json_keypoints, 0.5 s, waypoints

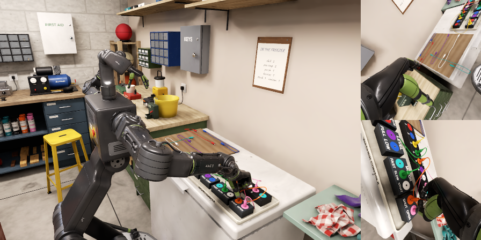R 391 -494 78, 19 -31 -93, 84 55 -1, 0, tips 18 36 106, 19 56 108, 7 43 74, -10 41 66, -21 39 59. L 299 399 367, -1 0 -100, -87 49 1, 96, tips 15 12 123, 21 -106 124, 4 -106 125, -13 -107 122, -28 -104 102. Base. Camera -214 -1043 686, 47 81 -34, 86 -50 0
{"right": {"points": [368.2, -457.6, 190.1, 382.5, -499.6, 78.2, 399.2, -488.7, 78.0], "thumb": [17.7, 36.4, 106.1], "index": [19.0, 55.9, 107.9], "middle": [6.6, 43.4, 74.3], "ring": [-9.6, 40.6, 65.6], "little": [-21.3, 38.6, 59.2]}, "left": {"points": [300.5, 398.5, 487.4, 249.0, 427.4, 367.9, 349.8, 370.1, 366.9], "thumb": [15.1, 12.0, 123.1], "index": [21.1, -105.7, 124.2], "middle": [4.0, -106.2, 125.3], "ring": [-12.5, -106.9, 121.5], "little": [-28.1, -104.4, 102.2]}, "base": [0.0, 0.0, 0.000]}

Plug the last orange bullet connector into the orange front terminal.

{"right": {"points": [366.2, -455.5, 177.7, 380.8, -498.6, 66.2, 397.5, -487.7, 66.0], "thumb": [18.4, 46.2, 101.3], "index": [20.8, 43.3, 102.5], "middle": [6.6, 43.3, 71.2], "ring": [-9.7, 40.6, 62.6], "little": [-20.3, 39.6, 57.2]}, "left": {"points": [300.6, 398.3, 487.5, 248.9, 427.1, 368.1, 349.8, 369.8, 367.0]}, "base": [-0.1, 0.8, 0.000]}
